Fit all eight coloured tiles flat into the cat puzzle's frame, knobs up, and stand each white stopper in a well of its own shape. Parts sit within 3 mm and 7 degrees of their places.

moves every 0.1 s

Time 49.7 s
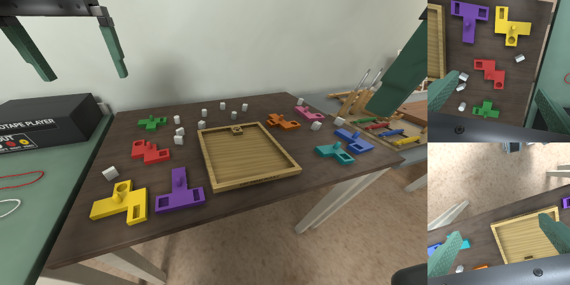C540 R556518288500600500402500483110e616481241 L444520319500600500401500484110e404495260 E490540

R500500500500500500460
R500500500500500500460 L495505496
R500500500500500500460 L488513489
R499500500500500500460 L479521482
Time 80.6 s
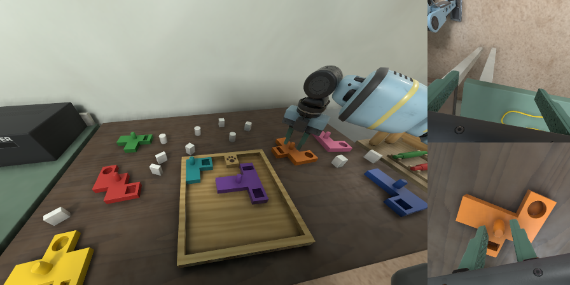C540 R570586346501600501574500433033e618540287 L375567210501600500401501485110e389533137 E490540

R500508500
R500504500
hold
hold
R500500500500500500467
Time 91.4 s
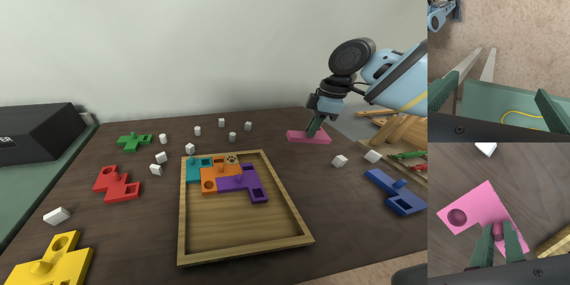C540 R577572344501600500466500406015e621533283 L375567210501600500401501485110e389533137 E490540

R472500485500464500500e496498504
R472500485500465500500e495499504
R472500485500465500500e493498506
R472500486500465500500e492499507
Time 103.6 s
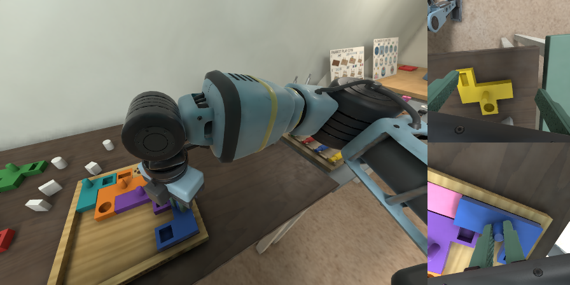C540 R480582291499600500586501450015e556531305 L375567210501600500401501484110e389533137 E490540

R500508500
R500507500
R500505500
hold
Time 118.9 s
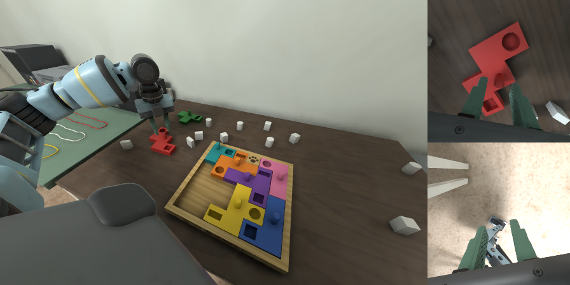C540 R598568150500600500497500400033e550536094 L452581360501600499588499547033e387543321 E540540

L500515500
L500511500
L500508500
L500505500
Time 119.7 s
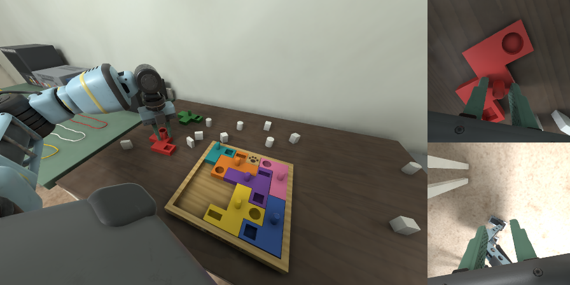C540 R598568150500600500497500400033e550536094 L452587360501600499588499548030e386543321 E540540

hold
hold
hold
hold
L501488499
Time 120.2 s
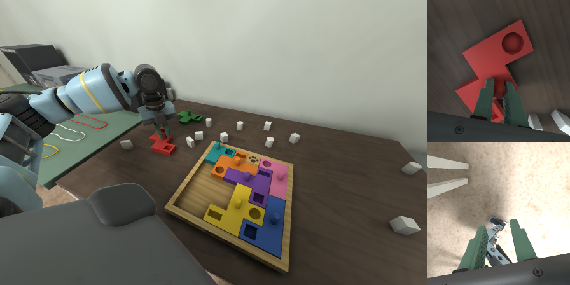C540 R598568150500600500497500400033e550536094 L452586360501600499588500548015e386543321 E540540

L503476496500498500500
L509471489500491500500e505494505
L516471479500485501500e508493507
Re500499501 L523476470500479501500e511494508
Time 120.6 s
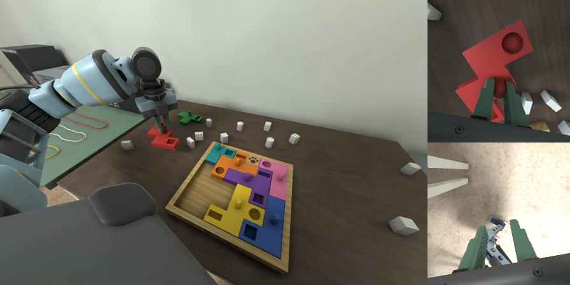C540 R598569150500600500497500400033e550536094 L457575353501600500579500562015e388542323 E540540

L529484463500473500500
L531490459500470500500
L531495457499470500500
L531498457499470500500
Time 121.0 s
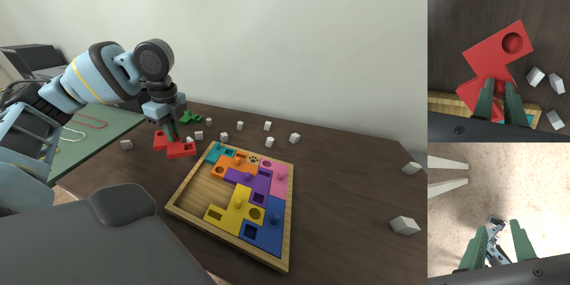C540 R598568150500600500497500400033e550536094 L470570335500600500544500590015e396539328 E540540

L531499457499470500500
L532500456499470500500e531492516
L532501456499470500500e536489515
L531503457499470500500
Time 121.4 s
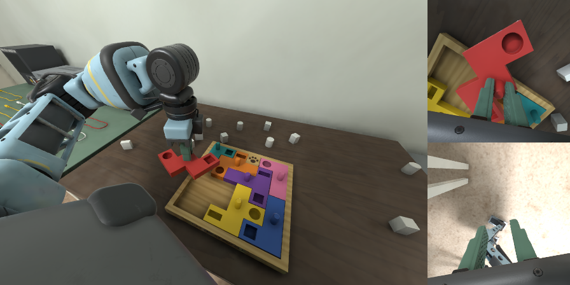C540 R598569150500600500497500400033e550536094 L484571316499600500500500600015e409537335 E540540

L530506458499470500500
L527509463499474499500
L523511469499479499500
L515514480499486500500e523499504
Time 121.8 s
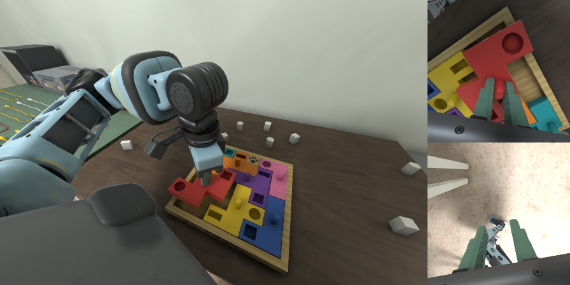C540 R598569150500600500497500400033e550536094 L494575301499600499465501594015e427535339 E540540

L507515490500493500500
L502509496
hold
L500500500
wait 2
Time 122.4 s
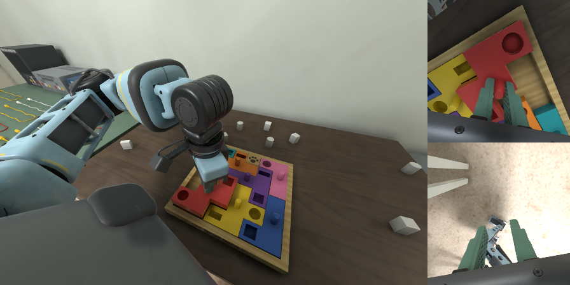C540 R598568150500600500497500400033e550536094 L495578300499600499461501592015e430535340 E540540

L500502501500499500500
L500504501
L500505501
L500506500501500499500
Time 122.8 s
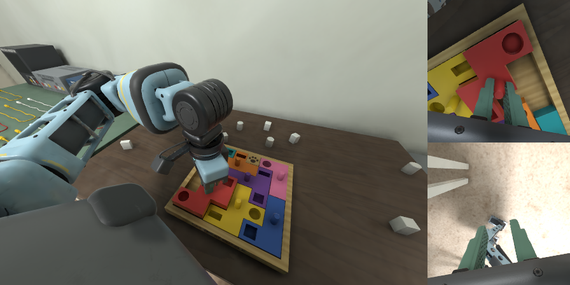C540 R598568150500600500497500400033e550536094 L495580300500600499460501592015e429536340 E540540

L500508500
L500509500500500500500
L500509500
L500507500
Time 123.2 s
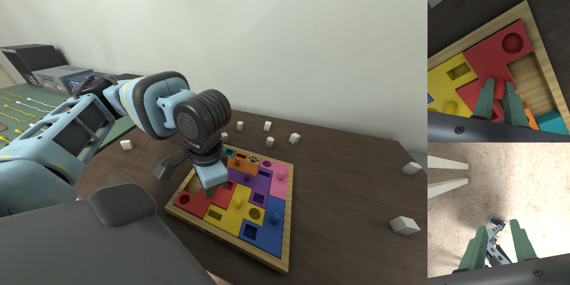C540 R598568150500600500497500400033e550536094 L495584300500600500460500592015e429538340 E540540

L499504500
hold
hold
hold
L500501500500500500518
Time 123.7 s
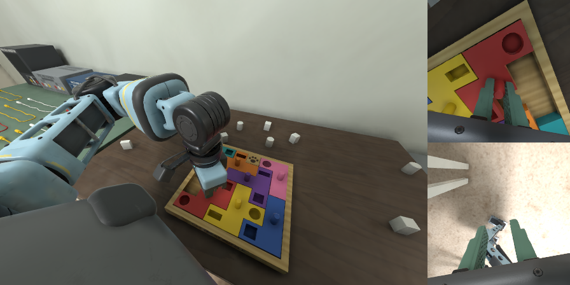C540 R598568150500600500497500400033e550536094 L495584300500600500460500592015e429539340 E540540

hold
hold
hold
L501493500
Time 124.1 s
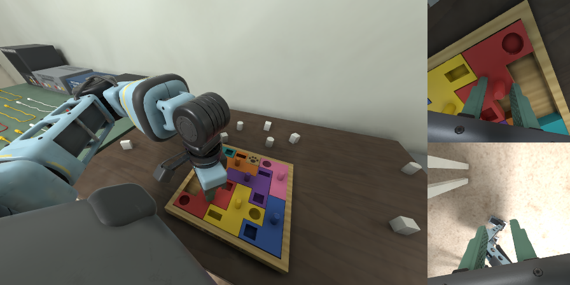C540 R598568150500600500497500400033e550536094 L495585300500600500460500592033e429539340 E540540

L501481500
L499473503
L498471508500501500500
L495476519500503501500
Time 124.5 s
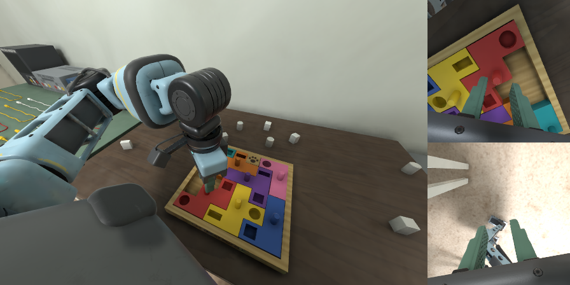C540 R598568150500600500497500400033e550536094 L495574302500600500461500592033e428534339 E540540

L492485533500505501500
L489492544500506500500e471502495
L487497550500507500500e471503493
L487500553500508500500
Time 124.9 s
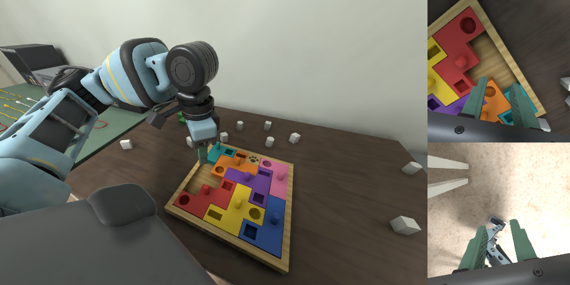C540 R598568150500600500497500400033e550536094 L490570319500600499469501595033e417535337 E540540

L488501554500508500500
L488501554501507500500
L488500553501507500500
L487501554501508500500
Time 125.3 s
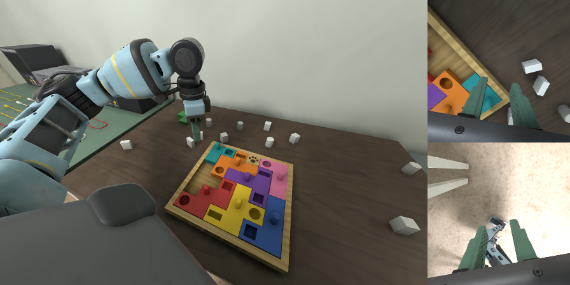C540 R598568150500600500497500400033e550536094 L485570343501600499480501598033e411538335 E540540

L488501554501508500500
L488500554501507500500
L488500553501508500500e508497503
L488501553501508500500e510497503
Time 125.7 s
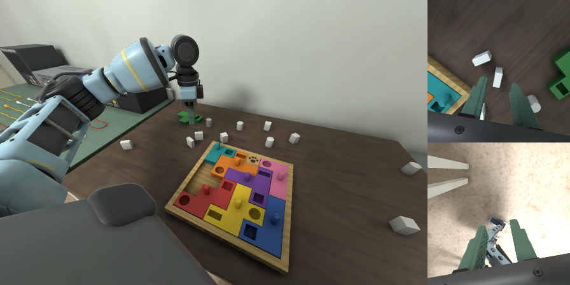C540 R598568150500600500497500400033e550536094 L480570367501600499492501600033e412538336 E540540

L488501553501508500500e515496505
L488503553501508500500
L488504553501507500500
L489508549501507501500
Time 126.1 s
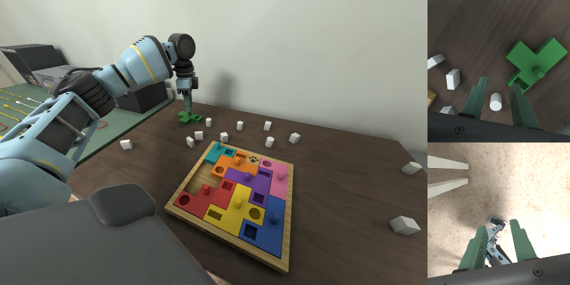C540 R598568150500600500497500400033e550536094 L474570390502600498504502600033e421536338 E540540

L491513544501506501500
L493516533501505500500
L496518520
L499514509
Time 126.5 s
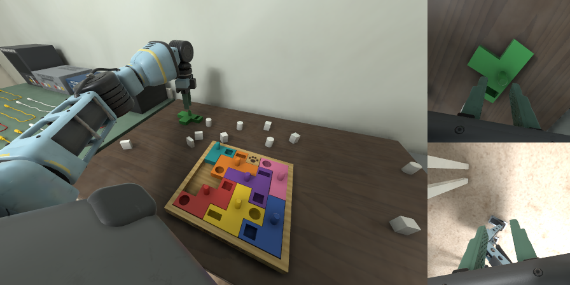C540 R598568150500600500497500400033e550536094 L471577404501600498511502599033e431537340 E540540

L501506503501501501500
L501501501
hold
hold
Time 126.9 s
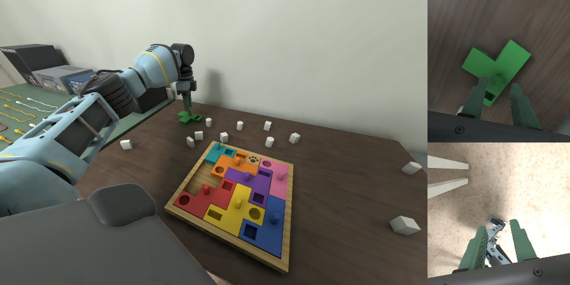C540 R598568150500600500497500400033e550536094 L471578405501600499512501599033e432538340 E540540

L502506500
L503512500501500499500
L502515500
L500514501500500500500
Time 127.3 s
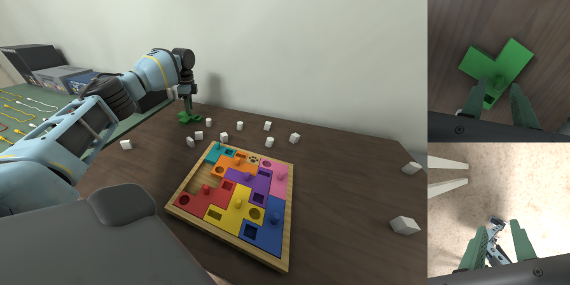C540 R598568150500600500497500400033e550536094 L472583405501600500512500599033e431540340 E540540

L500512500
L501508500
L500504500
hold
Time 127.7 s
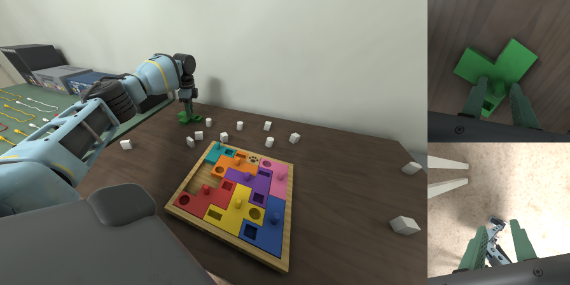C540 R598568150500600500497500400033e550536094 L472586405501600500512500599033e431542340 E540540

hold
L500500500500500500467
hold
hold
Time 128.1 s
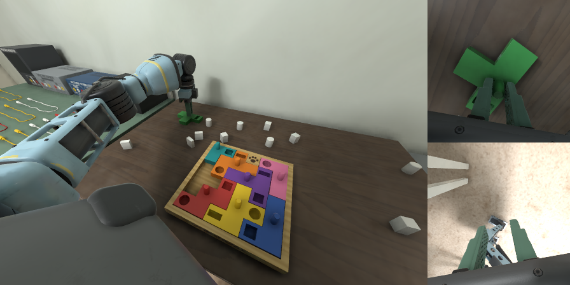C540 R598568150500600500497500400033e550536094 L472587405501600500512500599015e431542340 E540540

hold
hold
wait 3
L500489499500499500500
L501477496500498500500
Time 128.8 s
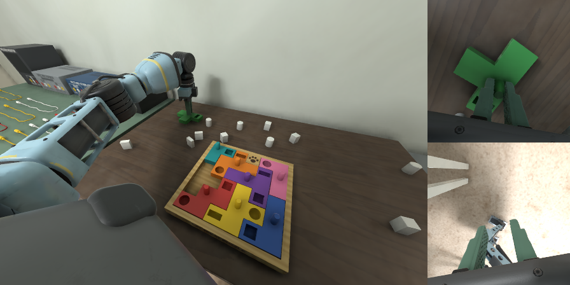C540 R598568150500600500497500400033e550536094 L472583405501600500511500599015e431541340 E540540

L503471487500494500500e489486497
L505471477500488500500
L508476466500482500500
L510482457499478500500
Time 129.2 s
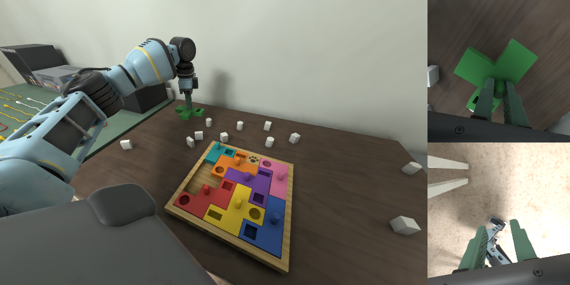C540 R598568150500600500497500400033e550536094 L474572393501600500490500599015e424537339 E540540

L510489452499476500500
L511494450499475500500
L511498449499474500500
L511500450499474500500e485500495
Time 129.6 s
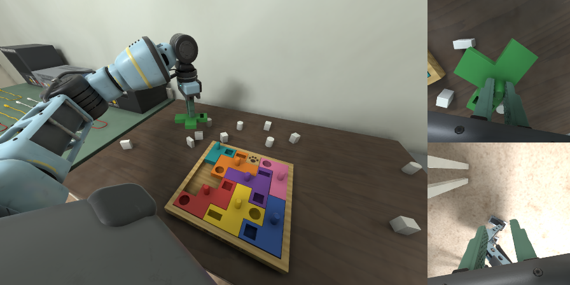C540 R598568150500600500497500400033e550536094 L479570371500600500453500588015e414538336 E540540

L511500450499474500500e486499495
L511500449499474499500e492498497
L511501449499474500500
L511500449499474500500
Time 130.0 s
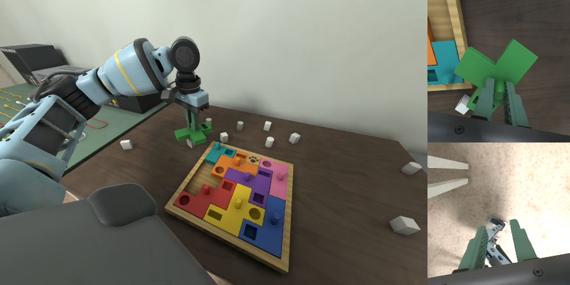C540 R598568150500600500497500400033e550536094 L483570349500600500423500564015e410538335 E540540

L511500449499474500500
L511501450499475500500
L511503450499475499500
L511505451499475499500
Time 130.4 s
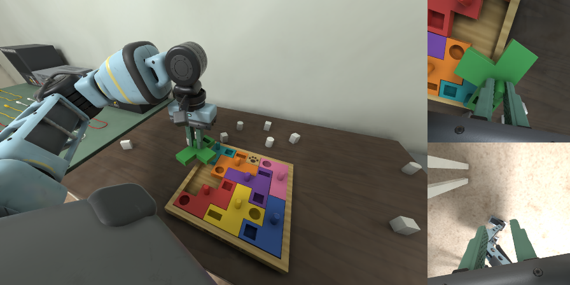C540 R598568150500600500497500400033e550536094 L487571327500600500405500530015e412537336 E540540

L510508457499478500500e514495504
L508511465499483500500
L506514478499489499500
L503514489499494500500
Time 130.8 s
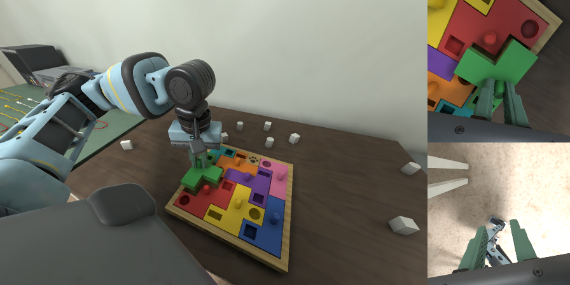C540 R598569150500600500497500400033e550536094 L490577315500600499400500508015e417537337 E540540

L501509496
hold
hold
hold
L500502500
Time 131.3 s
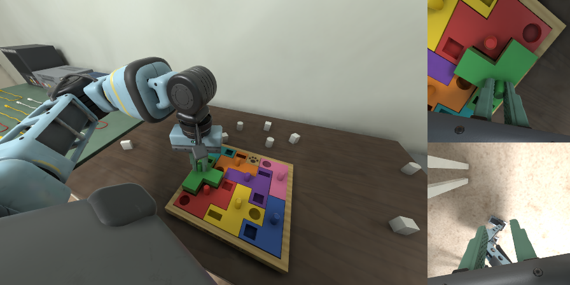C540 R598569150500600500497500400033e550536094 L490578314500600499400500507015e417538337 E540540

L500504500
L500505500
L500506500
L500508500
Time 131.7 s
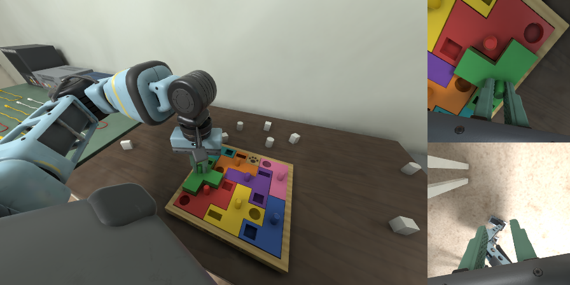C540 R598569150500600500497500400033e550536094 L490581314500600499400500507015e417539337 E540540

L500509500
L500509500
L500507500
L500504500
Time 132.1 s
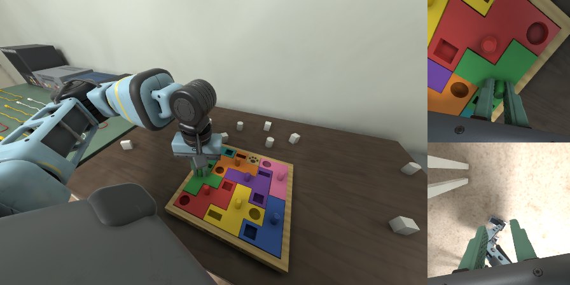C540 R598569150500600500497500400033e550536094 L490584314500600499400500507015e417541337 E540540

hold
hold
L500501500500500500518
hold
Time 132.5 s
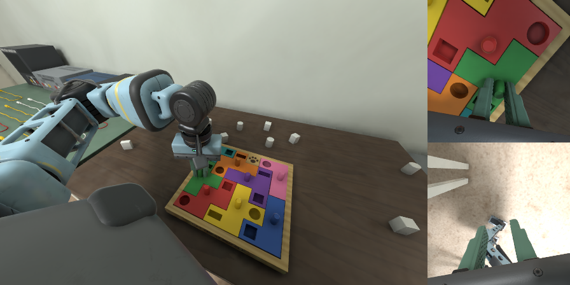C540 R598569150500600500497500400033e550536094 L490585314500600499400500507024e417541337 E540540

hold
hold
L500494503500501500500
L500485510500503500500
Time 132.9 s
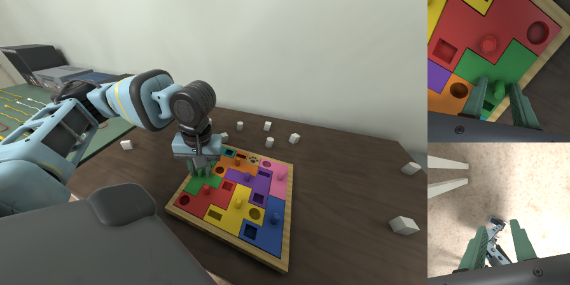C540 R598569150500600500497500400033e550536094 L490584314500600499400500508033e416540337 E540540

L501481522500507500500
L501484536500511500500
L502489547500514500500
L502493553501515500500e501499500
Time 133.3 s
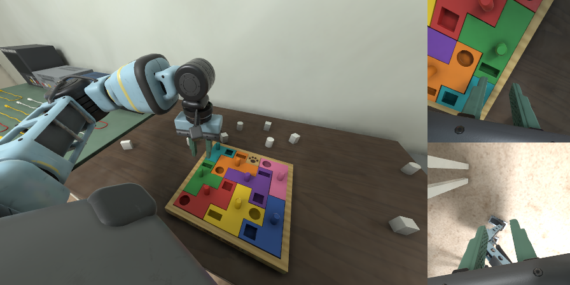C540 R598569150500600500497500400033e550536094 L491577329500600499403501523033e415539337 E540540

L502497555501516500508e504499501
L502499556501517500500e507499502
L503500556501517500500e511500503
L504500556501517500500e515500504
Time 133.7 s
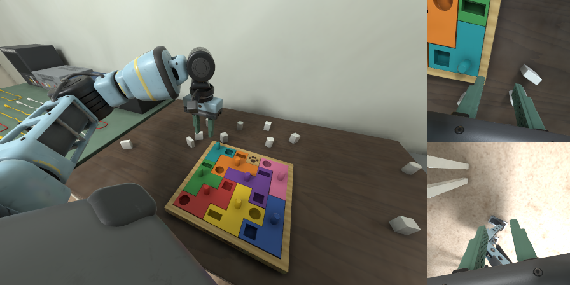C540 R598568150500600500497500400033e550536094 L492575353501600499411501546041e418539338 E540540

L504501556501517500500e518498504
L503503556501516500500
L503505553501515500500
L503508547501514500500
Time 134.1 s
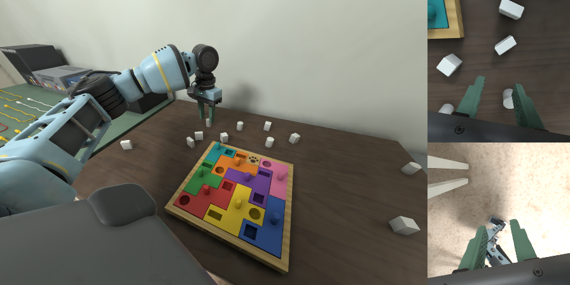C540 R598568150500600500497500400033e550536094 L494576378501600499425501567041e428538340 E540540

L503509537501512500500
L502512525501508500500
L501511514501504500500
hold
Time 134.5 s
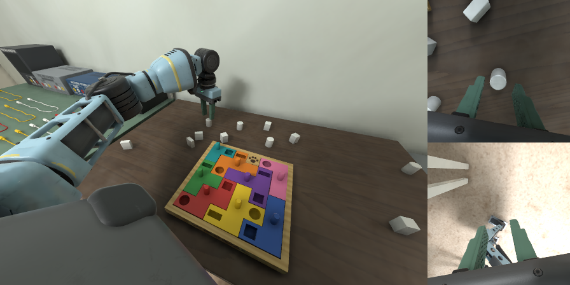C540 R598568150500600500497500400033e550536094 L494581389501600499435502576041e436539340 E540540

L501501501
hold
hold
L501505499
